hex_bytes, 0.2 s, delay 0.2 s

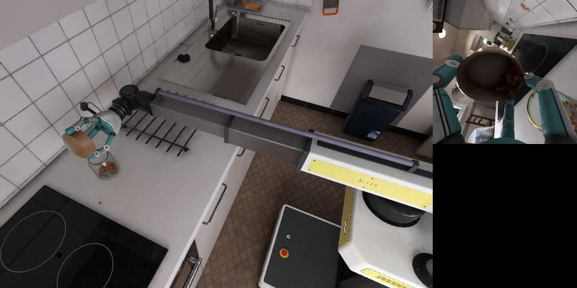R -417 572 440, -42 6 -90, 1 100 5, 78, tips 0 -82 142, 18 23 149, -17 23 149. Camera 1641, 0 78 62, 100 1 0

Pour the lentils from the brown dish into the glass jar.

8028BC80C8008008008F6800800800800800800800800800
